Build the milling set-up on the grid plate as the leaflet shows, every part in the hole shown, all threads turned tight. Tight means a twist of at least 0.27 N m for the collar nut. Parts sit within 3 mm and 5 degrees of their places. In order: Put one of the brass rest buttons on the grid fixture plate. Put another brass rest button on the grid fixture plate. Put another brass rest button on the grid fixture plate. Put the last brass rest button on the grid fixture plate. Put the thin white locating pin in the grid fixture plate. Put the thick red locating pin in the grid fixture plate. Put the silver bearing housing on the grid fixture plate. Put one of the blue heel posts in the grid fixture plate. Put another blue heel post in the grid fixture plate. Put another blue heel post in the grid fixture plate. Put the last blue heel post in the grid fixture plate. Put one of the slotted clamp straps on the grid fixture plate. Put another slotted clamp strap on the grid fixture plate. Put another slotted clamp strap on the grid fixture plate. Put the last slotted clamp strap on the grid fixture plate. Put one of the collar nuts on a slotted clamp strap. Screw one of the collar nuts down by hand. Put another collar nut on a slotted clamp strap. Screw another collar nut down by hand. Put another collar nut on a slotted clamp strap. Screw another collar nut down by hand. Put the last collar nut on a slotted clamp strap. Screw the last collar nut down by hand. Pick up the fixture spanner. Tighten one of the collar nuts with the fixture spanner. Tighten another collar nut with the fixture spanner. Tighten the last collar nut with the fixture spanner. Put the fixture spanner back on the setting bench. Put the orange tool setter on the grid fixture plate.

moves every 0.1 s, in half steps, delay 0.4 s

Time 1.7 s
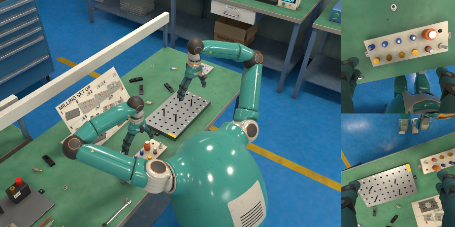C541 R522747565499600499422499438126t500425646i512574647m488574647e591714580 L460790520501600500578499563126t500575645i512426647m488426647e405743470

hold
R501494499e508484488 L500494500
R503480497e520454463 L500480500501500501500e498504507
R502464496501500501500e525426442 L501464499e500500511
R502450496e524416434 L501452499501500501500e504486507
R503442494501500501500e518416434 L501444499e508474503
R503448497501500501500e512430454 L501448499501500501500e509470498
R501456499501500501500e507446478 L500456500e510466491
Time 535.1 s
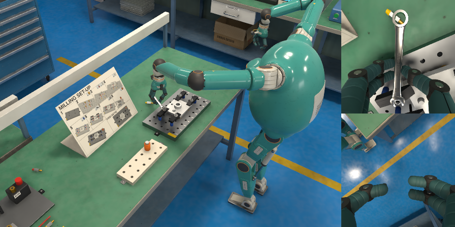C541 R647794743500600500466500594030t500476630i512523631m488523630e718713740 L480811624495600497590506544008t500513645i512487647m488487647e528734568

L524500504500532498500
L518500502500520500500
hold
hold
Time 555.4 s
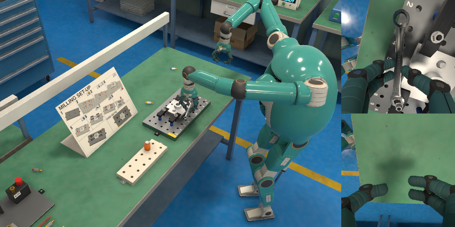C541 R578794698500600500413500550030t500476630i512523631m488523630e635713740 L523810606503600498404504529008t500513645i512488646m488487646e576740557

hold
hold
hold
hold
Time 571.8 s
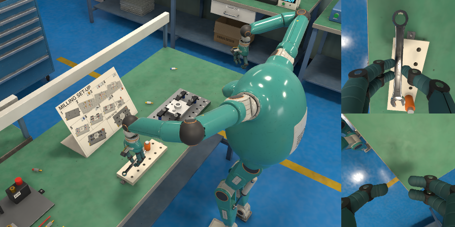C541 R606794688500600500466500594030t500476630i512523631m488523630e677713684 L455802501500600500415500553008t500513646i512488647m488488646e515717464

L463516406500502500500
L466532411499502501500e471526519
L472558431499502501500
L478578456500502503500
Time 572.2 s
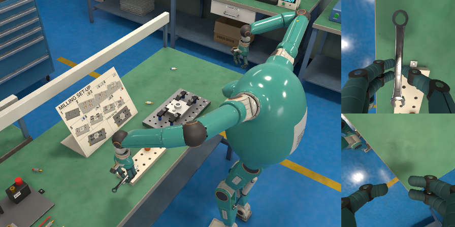C541 R606794688500600500466500594030t500476630i512523631m488523630e677713684 L446802479499600500416499555008t500513646i512488647m488488646e516718463

L490580476
L496566490
L499542499
L500524500
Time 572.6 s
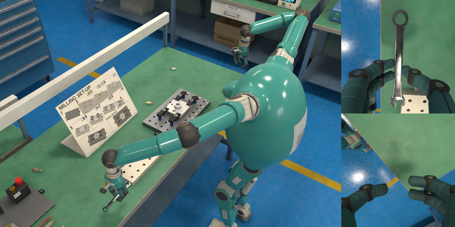C541 R606794688500600500466500594030t500476630i512523631m488523630e677712684 L439809460500600501417499556008t500513646i512488647m488488646e509724468

L501514501
L501510501
L500504500
hold
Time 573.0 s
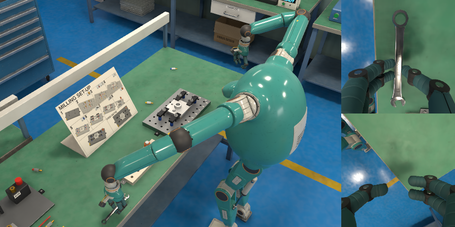C541 R606794688500600500466500594030t500476630i512523631m488523630e677712684 L438824457499600501417499556008t500513646i512488647m488488646e505733471

hold
hold
hold
L500500500
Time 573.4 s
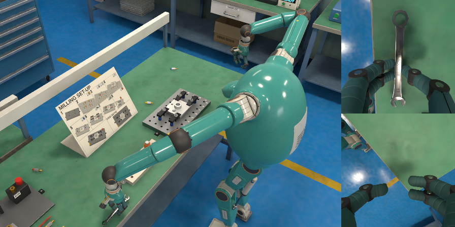C541 R606794688500600500466500594030t500476630i512523631m488523630e677712684 L438826457499600500417499556008t500513646i512488647m488488646e504735471

hold
L500502500
hold
hold
L500500500
hold
Lt500488494i500511495m500509496
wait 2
L500500500
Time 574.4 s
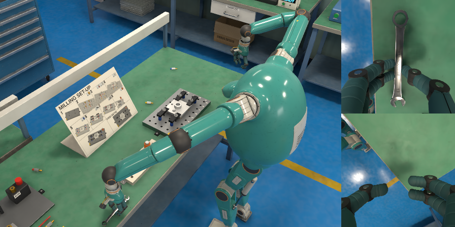C541 R606794688500600500466500594030t500476630i512523631m488523630e677712684 L438827457499600500417499556008t500513646i512488647m488488646e504735471

hold
L500502500
hold
hold
hold
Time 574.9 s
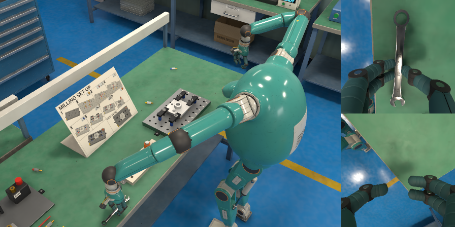C541 R606794688500600500466500594030t500476630i512523631m488523630e677712684 L438827457499600500417499556008t500513645i512488646m488488646e504735471

hold
L500500500
hold
L500502500
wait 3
Lt500494498i500505498m500505499
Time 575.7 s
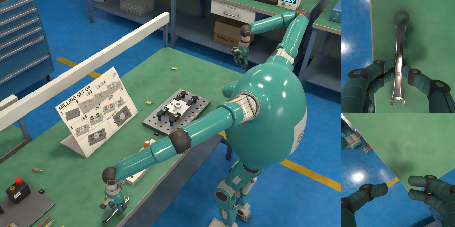C541 R606794688500600500466500594030t500476630i512523631m488523630e677712684 L438827457499600500417499556008t500513645i512488646m488488646e504735471

Lt500501500i500501500m500501500
Lt500501500i500499500m500499500
Lt500502500i500497500m500497500
Lt500503500i500496500m500496500
Lt500505500i500494500m500495500
Lm500496500
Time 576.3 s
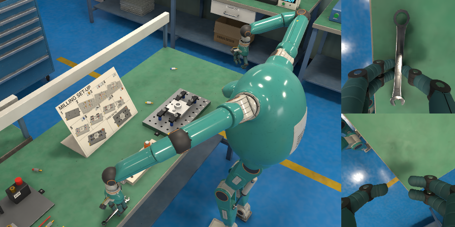C541 R606794688500600500466500594030t500476630i512523631m488523630e677712684 L438827457499600500417499556010t500514645i512488647m488487647e504736471

Lm500497500
Lm500498500
hold
hold
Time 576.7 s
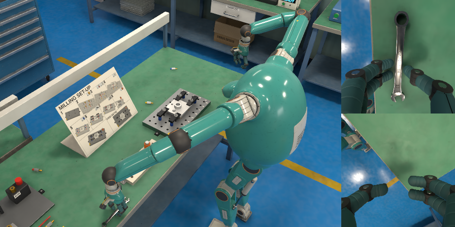C541 R606794688500600500466500594030t500476630i512523631m488523630e677712684 L438827457499600500417499556017t500518646i512484647m488484647e504736471

hold
L500470500t500508500i500492500m500492500
L501436501t500511500i500489500m500489500
L506414511
L512412528501498499500
L522436558500496497500
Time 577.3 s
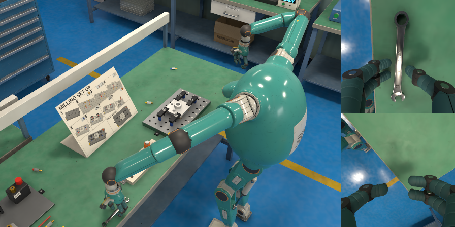C541 R606794688500600500466500594030t500476630i512523631m488523630e677712684 L438827457499600500417499556023t500521646i512481647m488480647e504736471

L528464586499492496500
L531484600500492497500
L532496601500492497500
L534500603500492497500
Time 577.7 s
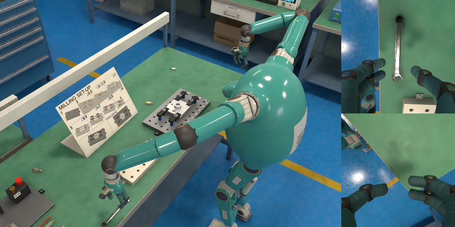C541 R606794688500600500466500594030t500476630i512523631m488523630e677712684 L439810460499600501417499556043t500531646i512470647m488470647e509725467

L534500603500492497500
L534500603500490497500
L532500604500490497500
L532500604500492497500
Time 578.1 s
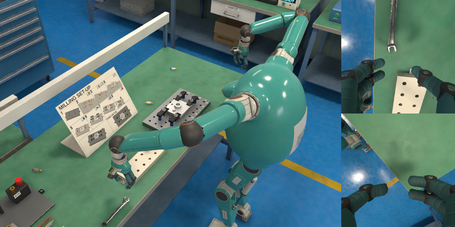C541 R606794688500600500466500594030t500476630i512523631m488523630e677712684 L446806481500600500414500551045t500532646i512470647m488469647e513719465

L534500603500492497500e473502527
L532500601500492497500
L531500603499492499500
L532502601499492499500
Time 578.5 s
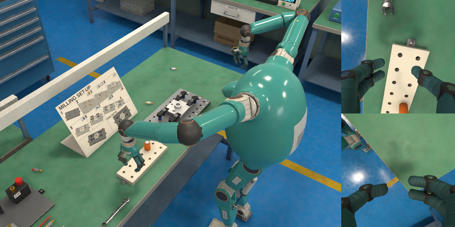C541 R606794688500600500466500594030t500476630i512523631m488523630e677712684 L453805504502600499411502545045t500532646i512470647m488469647e511719467

L532502599500492497500
L527508582500492497500
L518512559
L510508532500498500500
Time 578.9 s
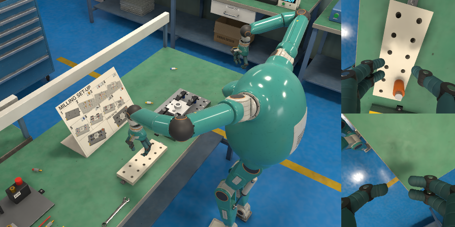C541 R606794688500600500466500594030t500476630i512523631m488523630e677712684 L461805527503600499408504540045t500532646i512470647m488469647e505721474

hold
hold
hold
hold
